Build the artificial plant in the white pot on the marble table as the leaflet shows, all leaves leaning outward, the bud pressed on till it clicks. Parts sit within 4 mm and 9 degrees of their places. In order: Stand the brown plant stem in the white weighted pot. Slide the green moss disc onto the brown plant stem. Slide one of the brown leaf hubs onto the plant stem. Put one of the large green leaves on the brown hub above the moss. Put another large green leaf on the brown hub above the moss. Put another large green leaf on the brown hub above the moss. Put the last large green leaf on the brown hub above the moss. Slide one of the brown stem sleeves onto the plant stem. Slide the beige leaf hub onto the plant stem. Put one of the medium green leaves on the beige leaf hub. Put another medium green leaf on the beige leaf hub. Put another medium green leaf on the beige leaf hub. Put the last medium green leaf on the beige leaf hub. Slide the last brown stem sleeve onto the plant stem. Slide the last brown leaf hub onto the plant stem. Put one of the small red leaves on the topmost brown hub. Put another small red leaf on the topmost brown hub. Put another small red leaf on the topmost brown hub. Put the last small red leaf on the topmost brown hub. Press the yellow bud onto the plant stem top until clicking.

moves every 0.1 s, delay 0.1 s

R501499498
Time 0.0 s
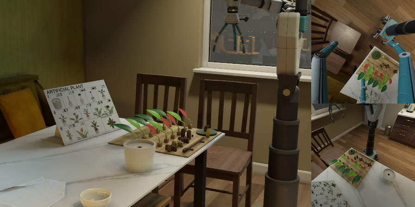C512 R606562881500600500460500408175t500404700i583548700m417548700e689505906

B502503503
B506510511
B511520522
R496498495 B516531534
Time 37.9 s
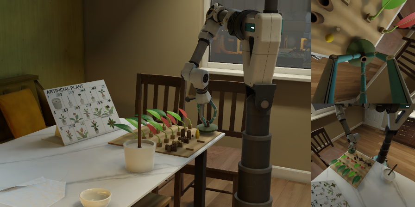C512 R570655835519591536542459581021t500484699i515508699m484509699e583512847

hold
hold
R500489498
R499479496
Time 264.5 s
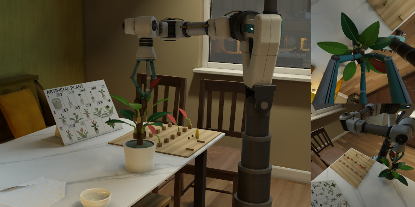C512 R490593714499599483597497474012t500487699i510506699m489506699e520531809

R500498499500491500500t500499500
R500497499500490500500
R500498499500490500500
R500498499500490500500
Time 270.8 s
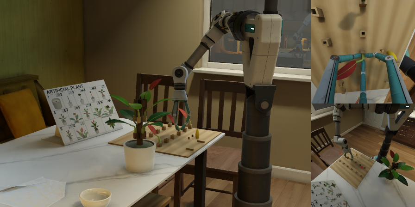C512 R533661827499598481553484417015t500486699i512507699m488507699e592522848

Rt500504500i496498500m504498500
Rt500504500i500499500m504498500
Rt500500501m504498500
Rt500502499i496497498m502498499
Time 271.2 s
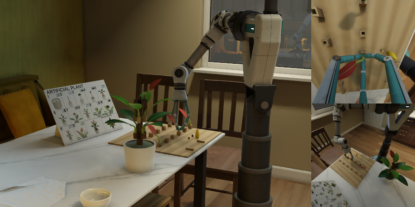C512 R533661827499598481553484417007t500491700i509506700m492505700e592522848

Rt500505498i490494496m506496497
Rt500505498i491496497m504497498
R501496499i493496498
R501493499
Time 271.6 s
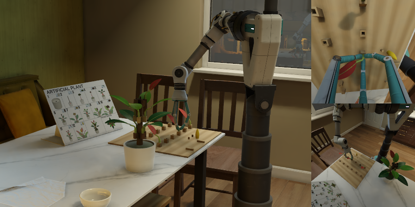C512 R533661826499598481553484417005t500491699i508505699m493504699e592522848

R501489499
R501486499
R501484499
R501483499
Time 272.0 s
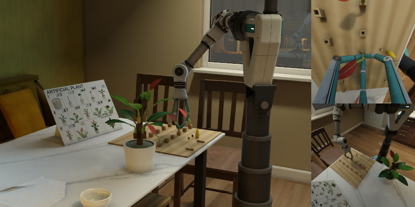C512 R533658827498598481553484417005t500491699i508505699m493504699e594520848

R500484498
R501486498
hold
hold
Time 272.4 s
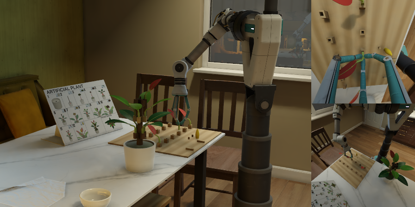C512 R533653827498598481553485417005t500491699i508505699m493504699e598518848

hold
R500498499i495495497m504498498
hold
hold
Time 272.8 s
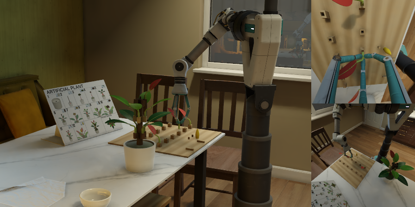C512 R533652827499598481553484417004t500491699i508505699m493504699e598518848

hold
hold
hold
R500499498
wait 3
R499489497500498500500e505502500
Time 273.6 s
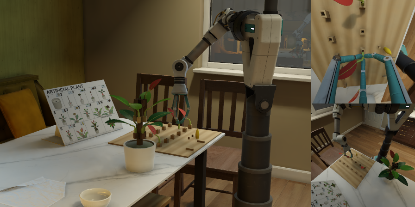C512 R532652826499598481553484417004t500491699i508505699m493504699e597518848

R496479494501497500500t500505498i494495498m505498498
R489469488501492501500
R484464482502487502500
R479463477502482503500
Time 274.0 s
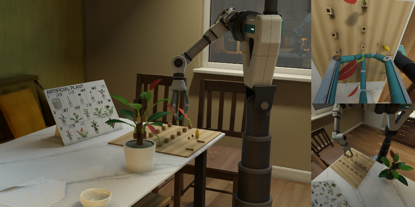C512 R530646824499598481558485420004t500492699i508505699m494504699e600518848

R477465474502479503500
R475467472502477503500
R475468471502476503500
R474469470502476503500
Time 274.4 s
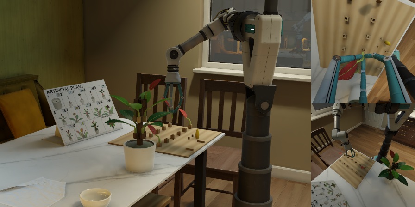C512 R521633815500599484578490439004t500492699i508505699m494504699e597518848

R474470469502476503500
R474471468502476503500
R474471467502476502500
R475471467503476502500
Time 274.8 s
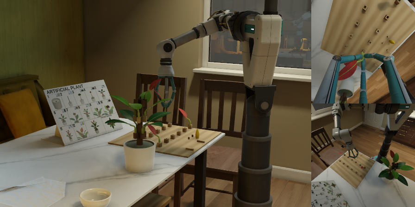C512 R513624806500599486591494460004t500492699i508505699m494504699e591520848

R476472465502476502500
R476472464502476503500i493495497m504498499
R476473464502476502500
R477473463502476502500
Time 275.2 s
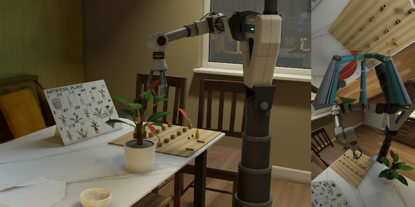C512 R504614793501599489600498491004t500492699i508505699m494504699e577524846

R478473462502476502500
R479474461502476502500
R480473460502476502500
R481474459502476501500
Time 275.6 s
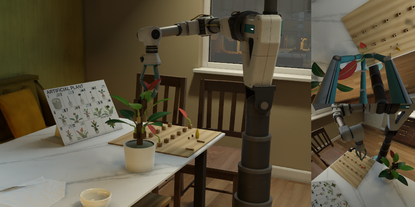C512 R496605781502600492598500519004t500492699i508505699m494504699e563527842

R482474459502476501500e458499482
R484475458502476501500e459498480
R485475457502476501500
R487476457501476501500
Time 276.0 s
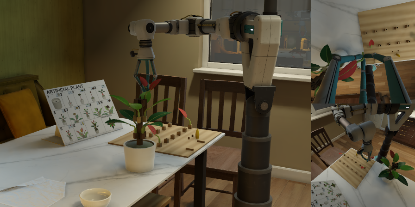C512 R490597767503600495589500546004t500492699i508505699m494504699e548527835

R488476456501476500500
R489477456501476500500
R491477455502476500500
R492478454502476500500
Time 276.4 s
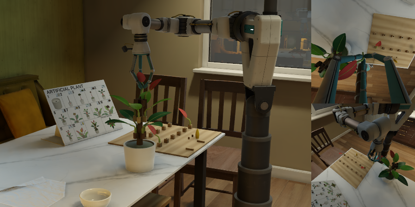C512 R485590752504600498572499569004t500492699i508505699m494504699e534526825

R494479454501476500500
R495480454501476500500
R497481454501476500500
R498481453501476500500i493495497m503497498e471489464
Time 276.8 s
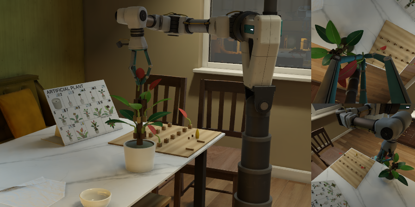C512 R483584739504600500553498585004t500492699i508505699m494504699e525525816

R500482453501476499500
R501484454501476499500
R503486454501476499500
R505488455501477499500
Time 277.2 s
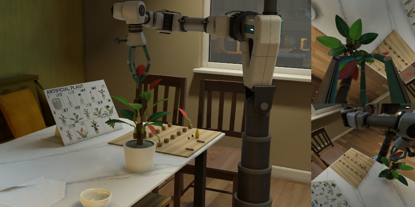C512 R483578722505600503523495597004t500492699i508505699m493504699e513521799

R506490456501477499500
R508494459500480499500e486483467
R511501463500483499500
R513511474500488499500
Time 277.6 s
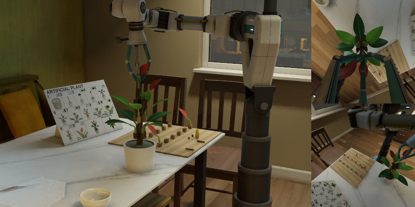C512 R485576708506600506498494600004t500492699i508505699m493504699e507516787

R515520486
R514524497500497500500
R512523503
R509516504
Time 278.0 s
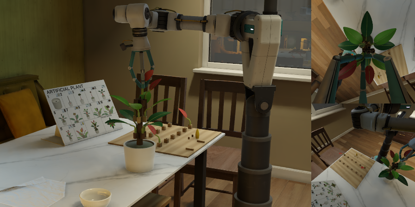C512 R489583705505600506492494600004t500492699i508505699m493504699e506519786

R506509502
R503503500
hold
Ri493494497m504499499
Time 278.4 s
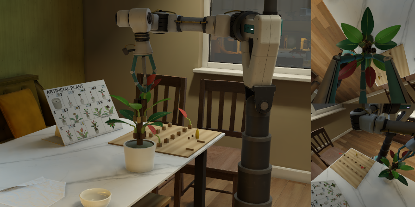C512 R491586706505600506492494600004t500492699i508505699m493504699e507521787

hold
hold
R501499499
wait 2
R502499500
hold
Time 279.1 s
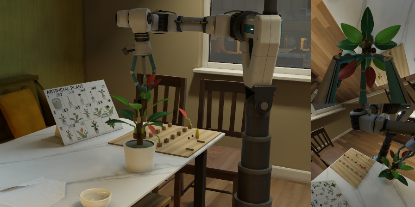C512 R490586706506600506492494600004t500492699i508505699m493504699e507521787

hold
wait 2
R500500499
R498501500501502500500
R497502500501503501500
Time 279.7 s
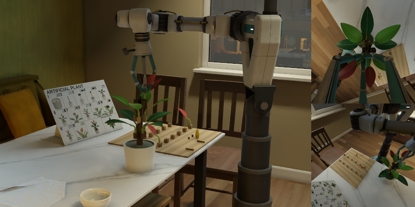C512 R490586706506600506492494600004t500492699i508505699m493504699e507521787

R498504500
R500505499
R501506499500501500500
R501506499
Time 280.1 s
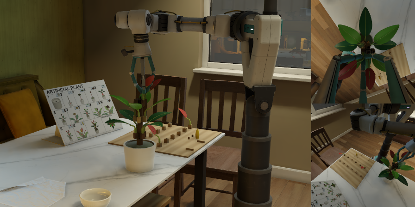C512 R489588706505600507495494600004t500492699i508505699m493504699e507522787

R501506499
R501506499
R501506499
R501506498
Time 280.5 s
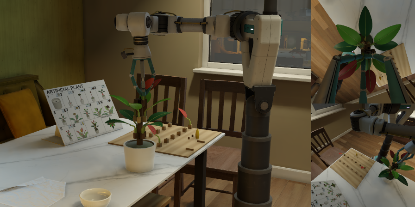C512 R489590706505600507496494600004t500492699i508505699m493504699e507523787

R501506498
R501505498
R501503499
hold
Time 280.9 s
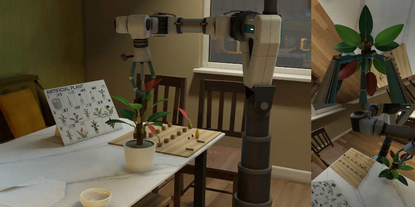C512 R489592706505600507496494600004t500492699i508505699m493504699e507524787

hold
hold
hold
Rt500504499i495496498m502498499
Rt500501500i499499500m501499500
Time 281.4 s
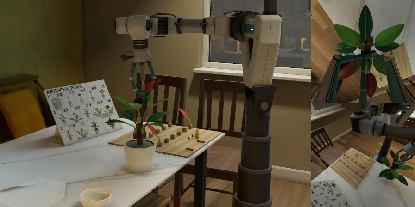C512 R489593706505600507496494600004t500492699i508505699m493504699e507524787

Rt500499500i501500500m499500500
Rt500499500i501501500m499501500
Rt500498500i502501500m498502500
Rt500498500i502501500m498502500
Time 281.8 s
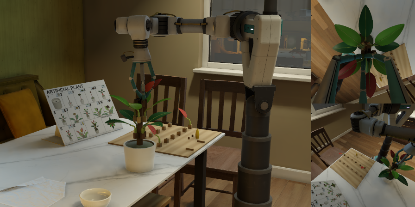C512 R489593706505600507496494600007t500490699i509506699m492505699e507524787

hold
hold
R501498499m499500500
R499494499
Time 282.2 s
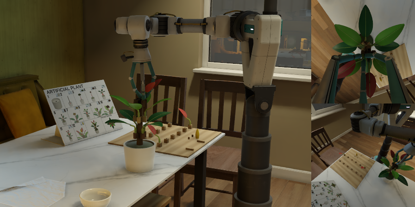C512 R489593706505600507496494600011t500488699i511506699m490506699e507524787

R497489498
R495484498
R494479498t500499500i501501500m499501500
R493474498t500498500m498501500
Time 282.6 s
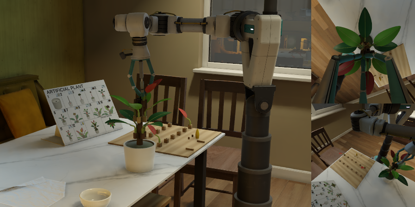C512 R488589706505600507495494600012t500488699i511506699m490506699e507523786

R491471499
R485475506500499500500i501500500
R478484515500498500500
R469495529500495499500
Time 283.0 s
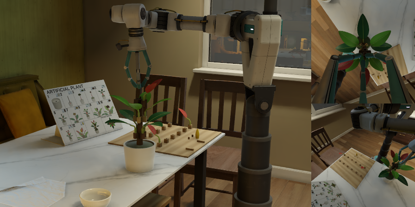C512 R482580707505600507495494600015t500486699i512507700m488507699e507518786

R462502539500493498500
R459509547500492498500
R460515552501492498500
R464521555501491499500
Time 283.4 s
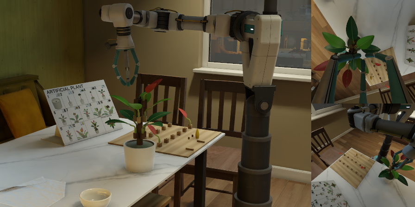C512 R469583722508599507486494599015t500486699i512507700m488507699e509519793

R471527556501491498500
R481533556500491499500
R492539554500491498500
R506545551500491498500
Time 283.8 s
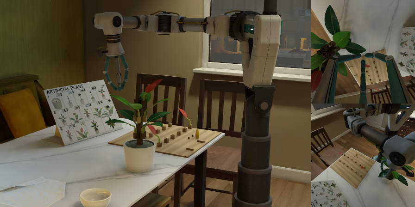C512 R460594742509599508475495597015t500486699i513507700m488507699e514524802

R518548545501491498500
R529550539501491498500e526515534
R537549533500491498500
R543549527500491498500
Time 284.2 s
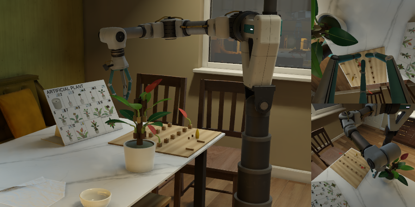C512 R466609755511599510466495594015t500486699i513507700m488507699e520529810

R547548523500492498500
R549547520500492498500
R550547518500492498500
R552547516499492497500
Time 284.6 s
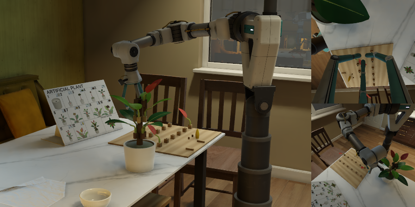C512 R484627764512599511456496590016t500486699i513507700m488507699e532535822

R552546515499492497500
R548543513499492497500
R542538511500494498500
R532531509500496499500
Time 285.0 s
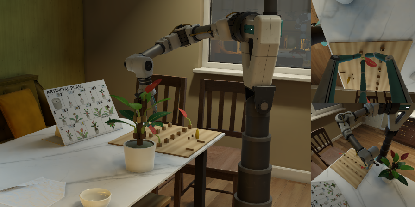C512 R498641769514598511448498586016t500486699i513507700m488507699e538538827

R522523507500498499500
R512513503
hold
hold
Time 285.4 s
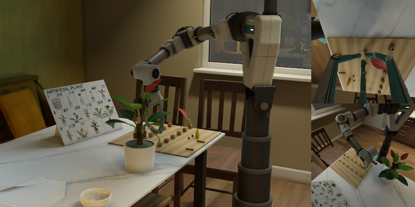C512 R506649772515598511446499584016t500486699i513507700m488507699e542541829

hold
R501500500
R502505502
R503512504
R504517506
